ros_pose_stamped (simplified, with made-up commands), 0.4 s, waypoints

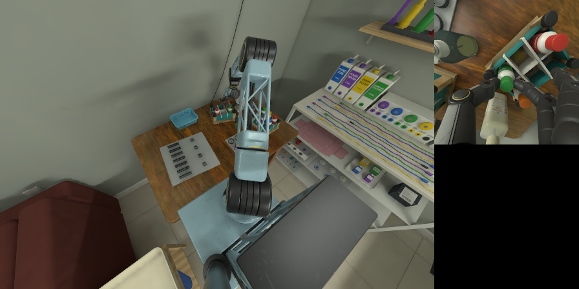R 726 -465 133, 3 3 -100, 91 41 4, 21, tips 0 -23 175, 30 95 176, 0 21 177, -30 95 176. Camera -1 163 948, 47 -32 -82, -56 -83 0
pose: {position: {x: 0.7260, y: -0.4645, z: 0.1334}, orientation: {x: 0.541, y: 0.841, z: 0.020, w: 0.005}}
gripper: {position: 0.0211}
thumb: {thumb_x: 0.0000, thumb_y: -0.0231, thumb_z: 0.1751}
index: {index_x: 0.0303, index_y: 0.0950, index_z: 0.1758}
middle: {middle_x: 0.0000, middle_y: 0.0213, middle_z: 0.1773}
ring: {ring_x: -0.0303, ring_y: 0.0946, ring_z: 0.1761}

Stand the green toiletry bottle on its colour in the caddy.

pose: {position: {x: 0.7266, y: -0.4648, z: 0.1316}, orientation: {x: 0.541, y: 0.841, z: 0.014, w: 0.009}}
gripper: {position: 0.0259}
thumb: {thumb_x: 0.0000, thumb_y: -0.0262, thumb_z: 0.1750}
index: {index_x: 0.0303, index_y: 0.0946, index_z: 0.1760}
middle: {middle_x: 0.0000, middle_y: 0.0244, middle_z: 0.1770}
ring: {ring_x: -0.0303, ring_y: 0.0951, ring_z: 0.1760}
